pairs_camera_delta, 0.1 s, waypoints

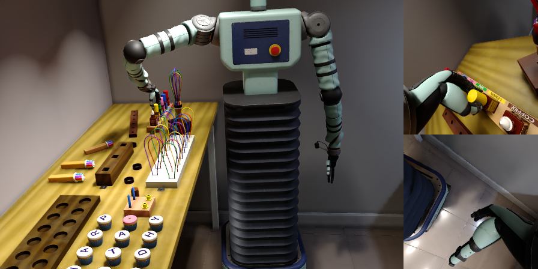R 618 209 2150, -22 91 -35, 34 41 85, 81, tips 13 -10 103, 18 89 104, 3 90 105. L -228 -140 2168, 6 93 37, -43 36 -83, 27, tips 13 -19 105, 20 -58 106, 5 -59 106. Base. Camera 1588, -6 -93 -37

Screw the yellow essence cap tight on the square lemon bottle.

R: position x=+0 y=+0 z=+1 rotation rx=-0.2 ry=+0.0 rz=+0.1 thumb thumb_x=+0 thumb_y=+0 thumb_z=+0 index index_x=+0 index_y=+0 index_z=+0 middle middle_x=+0 middle_y=+0 middle_z=+0 | L: position x=+0 y=+1 z=+0 rotation rx=+0.1 ry=+1.1 rz=+0.4 grip=-5 thumb thumb_x=+0 thumb_y=-3 thumb_z=+0 index index_x=+0 index_y=+4 index_z=+0 middle middle_x=+1 middle_y=+4 middle_z=+0 | base forward=+0 left=+0 turn_left=+0.0
